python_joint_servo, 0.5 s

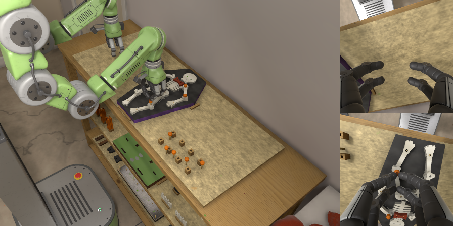R joints -2 -6 34 90 108 161 8, 463 -185 86, 0 0 -100, -21 98 0, 2, tips 18 -6 145, 18 12 146, -18 7 147, -18 -6 147. L joints -9 -8 46 78 113 156 15, 479 139 102, 0 0 -100, 29 96 1, 50, tips 19 33 132, 18 -33 132, -18 -33 132, -18 33 132. Torso joints 792. Base. Camera -20 -911 893, 42 55 -72, 80 -60 2
right.servo_j([-0.036, -0.105, 0.591, 1.566, 1.889, 2.812, 0.147])
right.gripper.move(0.002)
right.move_thumb(0.018, -0.006, 0.145)
right.move_index(0.018, 0.012, 0.146)
right.move_middle(-0.018, 0.007, 0.147)
right.move_ring(-0.018, -0.006, 0.147)
left.servo_j([-0.150, -0.137, 0.809, 1.354, 1.969, 2.721, 0.260])
left.gripper.move(0.050)
left.move_thumb(0.019, 0.033, 0.132)
left.move_index(0.018, -0.033, 0.132)
left.move_middle(-0.018, -0.033, 0.132)
left.move_ring(-0.018, 0.033, 0.132)
torso.move(0.792)
base.move(0.000, 0.000, 0.000)

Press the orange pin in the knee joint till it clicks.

right.servo_j([-0.035, -0.073, 0.508, 1.598, 1.946, 2.750, 0.204])
right.gripper.move(0.000)
right.move_thumb(0.018, -0.005, 0.147)
right.move_index(0.018, 0.007, 0.147)
right.move_middle(-0.018, 0.004, 0.147)
right.move_ring(-0.018, -0.004, 0.147)
left.servo_j([-0.150, -0.135, 0.808, 1.353, 1.969, 2.721, 0.261])
left.move_thumb(0.019, 0.033, 0.133)
